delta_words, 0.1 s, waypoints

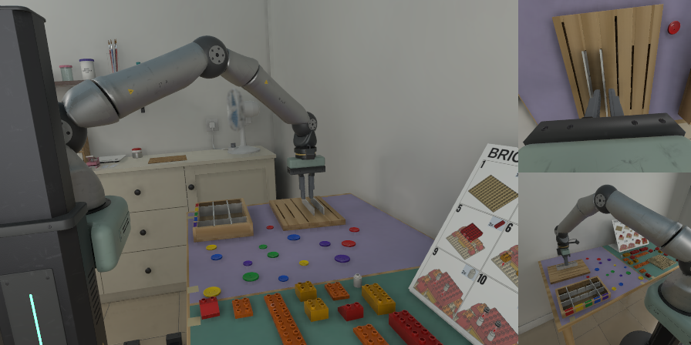R 134 308 1079, 0 100 0, -99 0 -12, 15. Base. Camera 369, -1 21 98, 100 6 0

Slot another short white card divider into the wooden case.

R right 2 down 16 near 6 tipaway 0 B499500500
